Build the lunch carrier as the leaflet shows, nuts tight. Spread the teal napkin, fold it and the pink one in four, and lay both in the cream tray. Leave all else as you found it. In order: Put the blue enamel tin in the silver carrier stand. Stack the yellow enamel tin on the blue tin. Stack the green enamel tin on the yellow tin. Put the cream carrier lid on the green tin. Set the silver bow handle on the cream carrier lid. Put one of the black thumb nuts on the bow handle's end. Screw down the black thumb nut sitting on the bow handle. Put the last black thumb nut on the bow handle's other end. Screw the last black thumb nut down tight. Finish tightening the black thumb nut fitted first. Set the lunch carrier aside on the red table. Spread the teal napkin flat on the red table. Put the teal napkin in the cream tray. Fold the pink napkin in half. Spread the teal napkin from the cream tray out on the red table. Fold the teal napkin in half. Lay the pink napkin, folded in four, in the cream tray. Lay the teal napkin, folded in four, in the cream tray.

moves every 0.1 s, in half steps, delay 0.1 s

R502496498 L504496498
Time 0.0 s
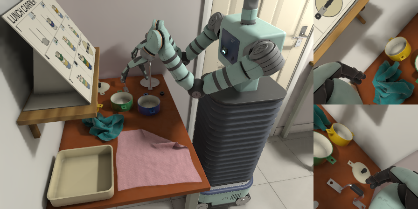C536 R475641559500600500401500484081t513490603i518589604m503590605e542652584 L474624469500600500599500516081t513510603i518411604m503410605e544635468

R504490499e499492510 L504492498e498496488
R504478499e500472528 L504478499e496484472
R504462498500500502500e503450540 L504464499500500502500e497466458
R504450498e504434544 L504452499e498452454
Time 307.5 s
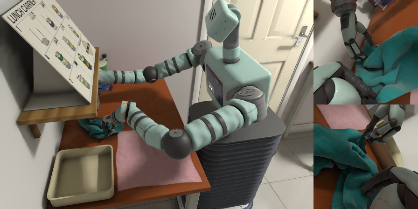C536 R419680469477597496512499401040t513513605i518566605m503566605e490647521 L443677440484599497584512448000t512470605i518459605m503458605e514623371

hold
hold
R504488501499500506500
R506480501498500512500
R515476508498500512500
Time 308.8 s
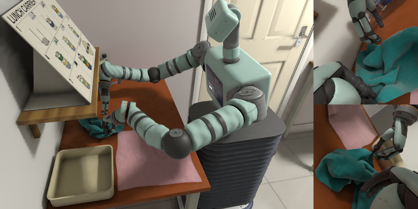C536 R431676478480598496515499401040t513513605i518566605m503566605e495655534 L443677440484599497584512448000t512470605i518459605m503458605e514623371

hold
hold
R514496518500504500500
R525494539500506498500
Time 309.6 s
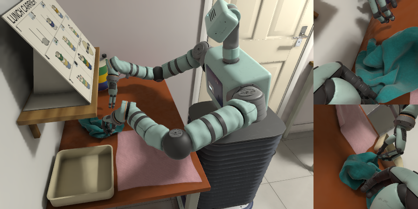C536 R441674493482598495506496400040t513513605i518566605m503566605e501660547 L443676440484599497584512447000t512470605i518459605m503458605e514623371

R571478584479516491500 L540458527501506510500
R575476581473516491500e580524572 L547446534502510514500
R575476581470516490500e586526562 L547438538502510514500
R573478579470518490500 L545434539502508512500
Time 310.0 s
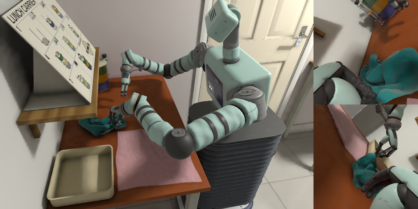C536 R456669511486597480493479402040t513513605i518566605m503566605e517665566 L451667447475597499580520443000t512470605i518459605m503458605e515621368

R570478576472516489500 L539428539502508512500
R565480568475514491500 L533420536502508512500
R551484552479512493500 L524412533501506510500
R535488534487508494500 L518404530503504508500
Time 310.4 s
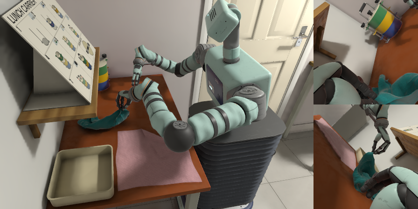C536 R470665526488592463480461410040t513513605i518566605m503566605e537669577 L459650456466594502574528439000t512470605i518459605m503458605e514614369

R518492516494502497500e516506502 L512402529503504508500e495440521
L508400527501502508500
R500498498500500500500 L508400527501502506500
L510400529503502506500
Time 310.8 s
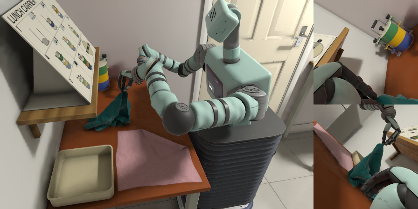C536 R473664529489591459477458412040t513513605i518566605m503566605e543670579 L460629463461592503571532438000t512470605i518459605m503458605e513601374

L510398529503502508500
L508398527501502508500
L508400527501502508500
L509400527501502508500
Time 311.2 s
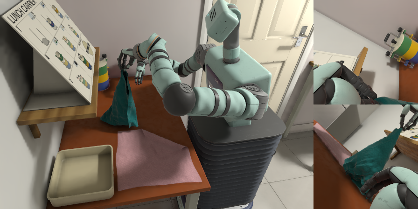C536 R473665529489591459477458412040t513513605i518566605m503566605e543670579 L461607469457590505568536437000t512470605i518459605m503458605e513589380

L509406525503502506500
L507414521503502506500
L506434515501502506500
L505456511501502504500
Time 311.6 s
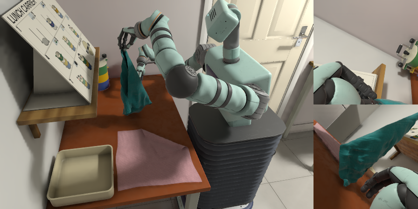C536 R473665529489591459477458412040t513513605i518566605m503566605e543670579 L462588475453588507566540436000t512470605i518459605m503458605e515579387

L504476503
hold
hold
hold
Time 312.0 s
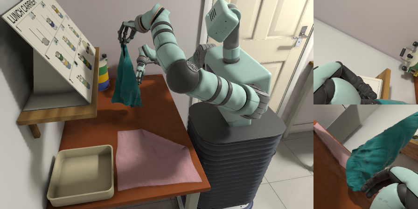C536 R473665529489591459477458412040t513513605i518566605m503566605e543670579 L463584476452588507565541436000t512470605i518459605m503458605e516577389

R504496499
hold
hold
hold
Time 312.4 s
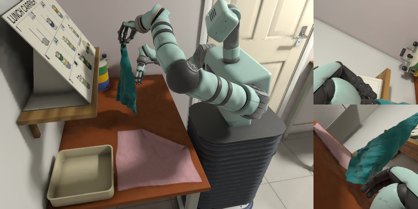C536 R473665529489591459477458412040t513513605i518566605m503566605e543670579 L463584476452588507565541436000t512470605i518459605m503458605e516577389

R502496498 L501496496
hold
hold
hold
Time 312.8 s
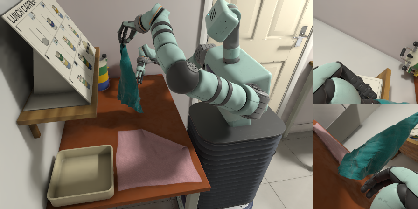C536 R473664529489591459477458412040t513513605i518566605m503566605e543670579 L462584476452588507565541436000t512470605i518459605m503458605e516577389

hold
hold
hold
hold
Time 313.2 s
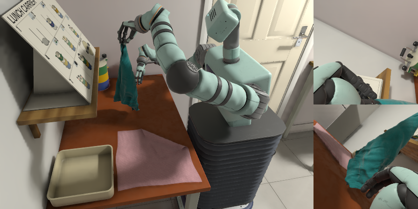C536 R473664529489591459477458412040t513513605i518566605m503566605e543670579 L462584476452588507565541436000t512470605i518459605m503458605e516577389

hold
hold
hold
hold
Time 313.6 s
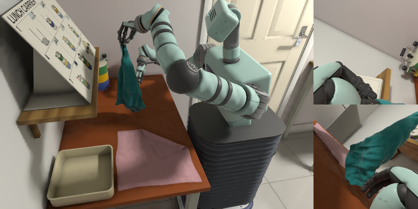C536 R473664529489591459477458412040t513513605i518566605m503566605e543670579 L462584476452588507565541436000t512470605i518459605m503458605e516577389

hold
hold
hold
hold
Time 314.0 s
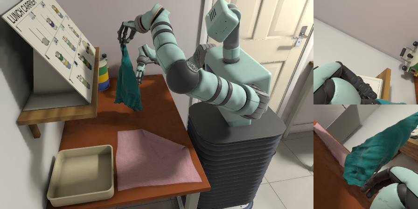C536 R473664529489591459477458412040t513513605i518566605m503566605e543670579 L462584476452588507565541436000t512470605i518459605m503458605e516577389

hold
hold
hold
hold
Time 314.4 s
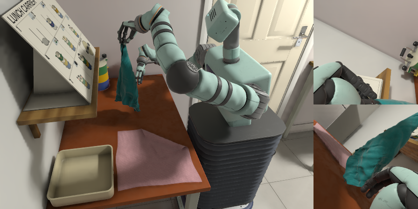C536 R473664529489591459477458412040t513513605i518566605m503566605e543670579 L462584476452588507565541436000t512470605i518459605m503458605e516577389

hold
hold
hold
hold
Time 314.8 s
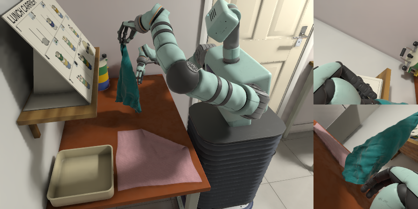C536 R473664529489591459477458412040t513513605i518566605m503566605e543670579 L462584476452588507565541436000t512470605i518459605m503458605e516577389

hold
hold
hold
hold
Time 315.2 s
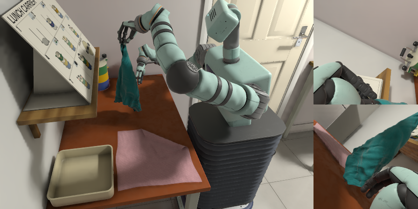C536 R473664529489591459477458412040t513513605i518566605m503566605e543670579 L462584476452588507565541436000t512470605i518459605m503458605e516577389

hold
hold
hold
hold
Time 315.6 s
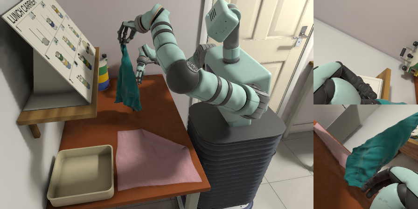C536 R473664529489591459477458412040t513513605i518566605m503566605e543670579 L462584476452588507565541436000t512470605i518459605m503458605e516577389

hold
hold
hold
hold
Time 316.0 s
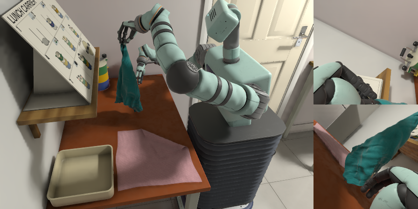C536 R473664529489591459477458412040t513513605i518566605m503566605e543670579 L462584476452588507565541436000t512470605i518459605m503458605e516577389

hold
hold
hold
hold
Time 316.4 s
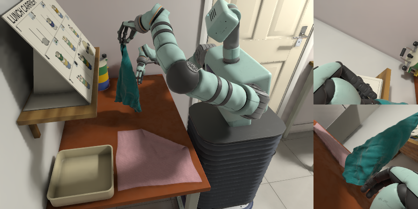C536 R473664529489591459477458412040t513513605i518566605m503566605e543670579 L462584476452588507565541436000t512470605i518459605m503458605e516577389

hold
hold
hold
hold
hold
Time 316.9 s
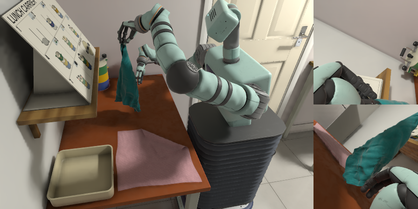C536 R473664529489591459477458412040t513513605i518566605m503566605e543670579 L462584476452588507565541436000t512470605i518459605m503458605e516577389

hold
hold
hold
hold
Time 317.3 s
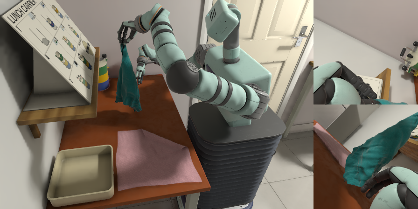C536 R473664529489591459477458412040t513513605i518566605m503566605e543670579 L462584476452588507565541436000t512470605i518459605m503458605e516577389

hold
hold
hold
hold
R498494502500506500500 L499498478
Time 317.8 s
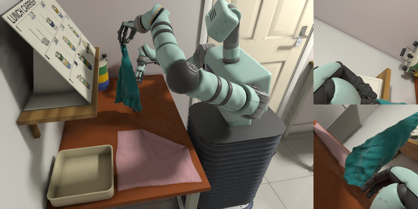C536 R473664529489591459477458412040t513513605i518566605m503566605e543670579 L462584476452588507565541436000t512470605i518459605m503458605e516577389

R495490509500514500500 L495498458
R494486513500522500500 L493496442
R490482515500528500500 L492496435
R488482520500532500500 L489498433
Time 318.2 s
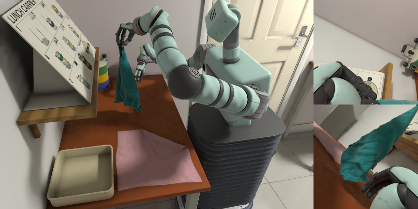C536 R472663531486591460469458415040t513513605i518566605m503566605e544670579 L461584469452587507565541436000t512470605i518459605m503458605e517579382

R487482522500534500500 L490498435
R487480522500536500500e509508493 L493506442
R487480522500536502500 L496518456500502498500
R486482520500534502500 L510544497499504496500
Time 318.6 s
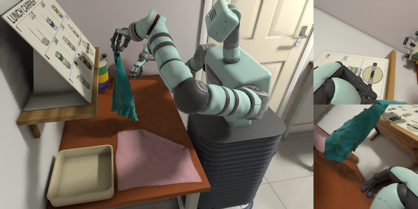C536 R468660536477591464451458424040t513513605i518566605m503566605e547671579 L459585456452587507565541436000t512470605i518459605m503458605e520583372

R486482520500534500500 L523570537499506494500
R485482522500534500500 L529582557499508492500
R485480522500534500500 L530584561499510492500
R486480520500536502500e494504497 L530584561499510492500
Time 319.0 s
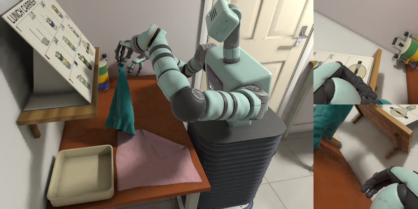C536 R464656541468591472431458442040t513513605i518566605m503566605e549671579 L462599460456589509563538433000t512470605i518459605m503458605e518588372

R486480520500536502500e491504495 L532582558501508490500e472532534
R486480520500534500500e488500498 L531582556501508490500e474534536
R486480520502534500500e486496498 L529582557499508492500
R486482518502532500500 L530584559499508492500
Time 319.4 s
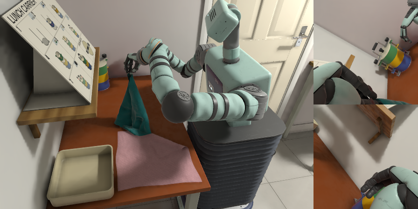C536 R460652547462590482418457462040t513513605i518566605m503566605e548671579 L468619474463592511561533428000t512470605i518459605m503458605e512595379

R488482516500528500500 L530584559501510492500
R492486513500522502500 L529580557501510494500
R495490507500516502500 L529576557503510494500
L529574555505510493500
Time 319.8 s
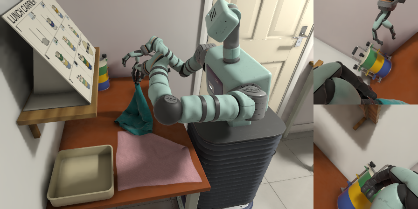C536 R457650551459591490412458481040t513513605i518566605m503566605e545670579 L474638487469594513558530424000t512470605i518459605m503458605e506606389

L529572553505510495500
L529570553508512497500
L527568553510512499500
L529564553510512499500
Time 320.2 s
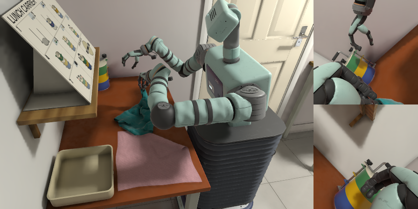C536 R456649551458590492411457484040t513513605i518566605m503566605e544670579 L480655500474595519553531421000t512470605i518459605m503458605e504620398

L529562551510512499500
L527562551510512499500
L527562551512512498500e515558536
R502496500 L526562549512510498500e519556536
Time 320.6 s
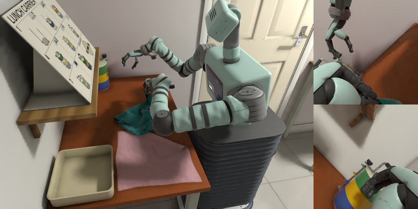C536 R456649551458590492411457484040t513513605i518566605m503566605e544670579 L485669512478593528546536419000t512470605i518459605m503458605e506635406

L526558547510510499500e521554536
L523546537508510499500e518542530
L515530524506506501500e513528521
L507514511
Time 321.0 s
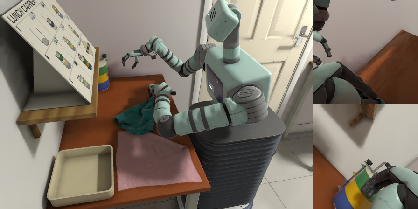C536 R456649552458590492411457484040t513513605i518566605m503566605e544670579 L491682523481591536540541418000t512470605i518459605m503458605e510646414

L504502501502500500500
hold
hold
hold
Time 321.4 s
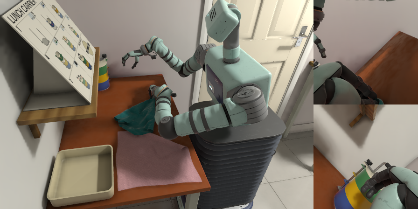C536 R456649551458590492411457484040t513513605i518566605m503566605e544670579 L491685525481591538539542418000t512470605i518459605m503458605e511648415

L502496500
R502496498
R501496496
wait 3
Lt501493498i500502499m500500499
L502496498t501503500i500491502m500490501
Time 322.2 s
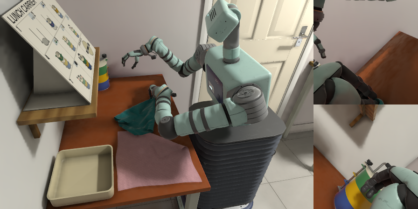C536 R456649551458590492411457484040t513513605i518566605m503566605e544670579 L491684525481591538539542418000t512470605i518459605m503458605e511648415

Lt501513499i500481501m500484500
Lt500517500i500479501m500482500
Li500482499m500485500
Lt500508500m500489500
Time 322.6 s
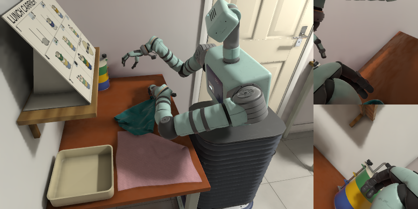C536 R456649551458590492411457484040t513513605i518566605m503566605e544670579 L491684525481591538539542418026t513481605i518442606m503443605e511648415

Lt500507500
Lt500507500
Lt500507500
Lt500507500
Lt500507500
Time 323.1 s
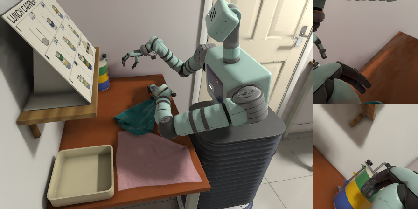C536 R456649551458590492411457484040t513513605i518566605m503566605e544670579 L491684525481591538539542418038t513485604i518434605m503434605e511648415

Lt500507500
L502498498t500507500
hold
L502498500t500506501
hold
L502490498
L502478498t501505501
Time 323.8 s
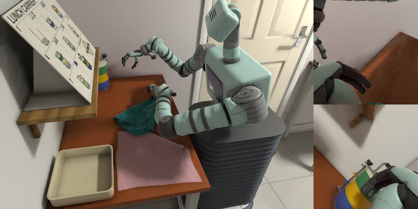C536 R456649551458590492411457484040t513513605i518566605m503566605e544670579 L491683525482591538539542418042t512489604i518434605m503434605e510647415

L502462500t501500500
L504450498t500496500
L504448498
L502456498t500496500
